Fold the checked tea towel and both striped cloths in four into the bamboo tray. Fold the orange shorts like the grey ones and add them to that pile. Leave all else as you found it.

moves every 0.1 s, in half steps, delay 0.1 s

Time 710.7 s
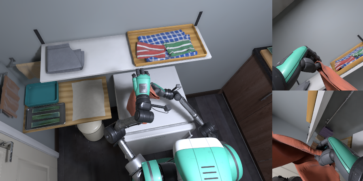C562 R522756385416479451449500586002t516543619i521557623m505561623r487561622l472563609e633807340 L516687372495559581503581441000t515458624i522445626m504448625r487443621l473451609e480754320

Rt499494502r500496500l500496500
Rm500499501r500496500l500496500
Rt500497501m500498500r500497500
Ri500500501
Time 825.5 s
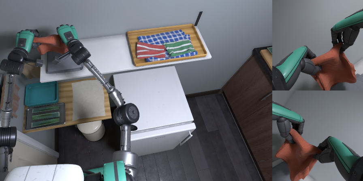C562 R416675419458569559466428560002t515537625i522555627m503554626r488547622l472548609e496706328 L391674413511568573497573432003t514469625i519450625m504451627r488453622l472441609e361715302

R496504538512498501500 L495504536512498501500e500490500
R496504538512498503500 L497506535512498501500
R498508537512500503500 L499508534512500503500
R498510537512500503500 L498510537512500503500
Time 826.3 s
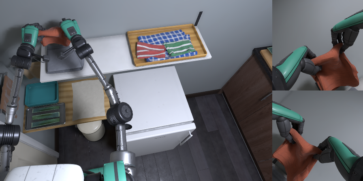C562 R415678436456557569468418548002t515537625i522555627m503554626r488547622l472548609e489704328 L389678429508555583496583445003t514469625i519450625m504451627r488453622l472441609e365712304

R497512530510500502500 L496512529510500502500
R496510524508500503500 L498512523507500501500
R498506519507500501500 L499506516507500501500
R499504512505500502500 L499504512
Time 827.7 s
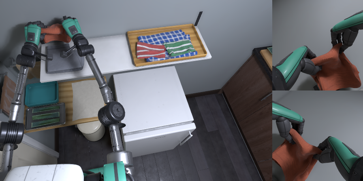C562 R413681443455550573470414541002t515537625i522555627m503554626r488547622l472548609e480700326 L388681437507549587494587452003t514469625i519450625m504451627r488453622l472441609e370709306

R499498498
hold
R499498498
hold
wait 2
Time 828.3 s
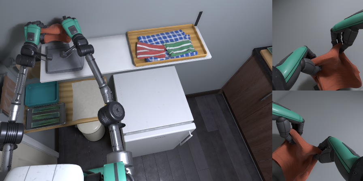C562 R413681443454550573470414541002t515537625i522555627m503554626r488547622l472548609e480700326 L388680437507549587494587452003t514469625i519450625m504451627r488453622l472441609e370709306

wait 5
R499502498 L502502499
R499508498 L502508499
R501514497501500497500 L501514497
R501518497 L499518498
R501524497 L498522496
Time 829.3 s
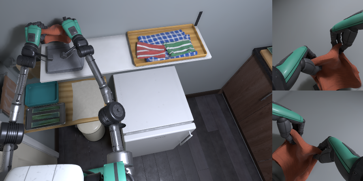C562 R413682443455550574470414540002t515537625i522555627m503554626r488547622l472548609e480701326 L388682437507549587494587452003t514469625i519450625m504451627r488453622l472441609e370710306

R500528496 L502526495
R501528493 L501528493
R502528490498500501500 L502526490
R504524485496500500500 L502524486497500499500
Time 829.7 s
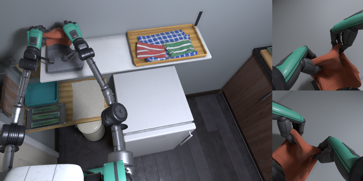C562 R413688442455551574469414540002t515537625i522555627m503554626r488547622l472548609e483706327 L388688436507549587494587452003t514469625i519450625m504451627r488453622l472441609e369715305

R504522480495500498500 L502524481496500500500
R506520480495500498500 L503520479495500498500
R506520480496500500500 L503520479495500498500
R505518478496500500500e523528498 L506520480495500498500
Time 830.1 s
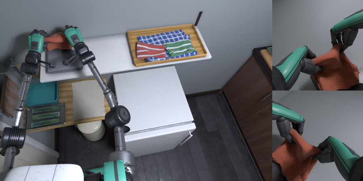C562 R414694439456554572468416543002t515537625i522555627m503554626r488547622l472548609e487714327 L389693433507551586495586449003t514469625i519450625m504451627r488453622l472441609e367722303

R503520479495500498500e521526497 L504520480493500499500
R506520480495500498500 L504520480
R503520479493500499500 L505520478495500498500
R504518480493500499500 L505520478493500499500
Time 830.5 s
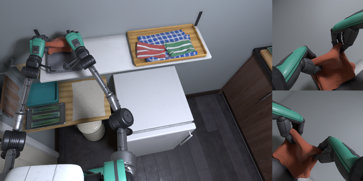C562 R415698434456556570468418546002t515537625i522555627m503554626r488547622l472548609e491720326 L390697428508554584496584446003t514469625i519450625m504451627r488453622l472441609e365728301

R503520479493500499500 L505516478493500499500
R505520478493500499500 L503518479493500499500
R505520478495500498500 L503518479493500499500
R505518478495498498500 L503520479492500497500
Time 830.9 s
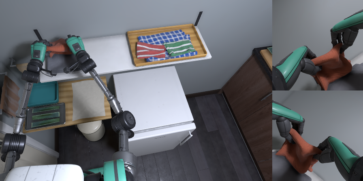C562 R416702430457560567467420551002t515537625i522555627m503554626r488547622l472548609e493725325 L391702424508558581496581442003t514469625i519450625m504451627r488453622l472441609e363732299

R503520479492498497500 L506520480492500497500
R503520479490500498500 L506520480493500499500
R503518479493500499500 L505518478493500499500
R505518478493500499500 L503518479490500498500e488510488
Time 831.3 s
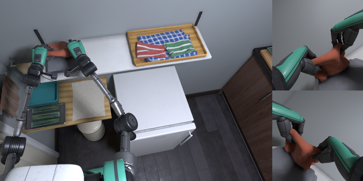C562 R416707425457564563466424555002t515537625i522555627m503554626r488547622l472548609e496729323 L392706419509562578498578438003t514469625i519450625m504451627r488453622l472441609e362736296

R505518478492500497500 L503516479490500498500e485508487
R505516478492500497500 L505518478493500499500
R505518478492500497500 L504518476493500499500
R504516476491500500500 L504514476492500497500
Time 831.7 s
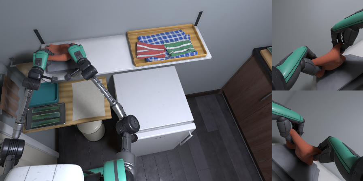C562 R417711421458568560465427559002t515537625i522555627m503554626r488547622l472548609e499732322 L392710414510567574499574433003t514469625i519450625m504451627r488453622l472441609e360738294

R504516476493500499500 L506514475492500497500
R505514478493500499500 L505512478493500499500
R505510482495500498500 L505510482493500499500
R502506486495500498500 L503506488
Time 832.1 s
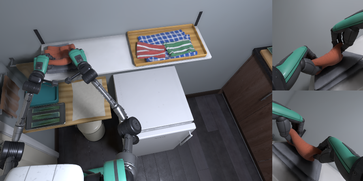C562 R419715415459572556465431563002t515537625i522555627m503553626r488547622l472548609e501736320 L393714409510571570500570429003t514469625i519450625m504451627r488453622l472441609e358741292

R502504490 L502504490497502499500
R499502494
L501500497498500501500
hold
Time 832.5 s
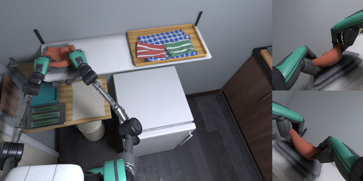C562 R419716414459573555464432564002t515537625i522555627m503553626r488547622l472548609e502736320 L394715408511572569500569428003t514469625i519450625m504451627r488453622l472441609e358742291

hold
R504500500 L499500498
R507500501
R512502501 L497502499
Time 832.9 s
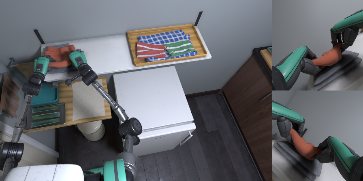C562 R419716414459573554464432564002t515537625i522555627m503553626r488547622l472548609e502736320 L394715407511572568499569427003t514469625i519450625m504451627r488453622l472441609e358742291

R512504503 L497504499
R512504503
R510502502 L499502498
R507500501
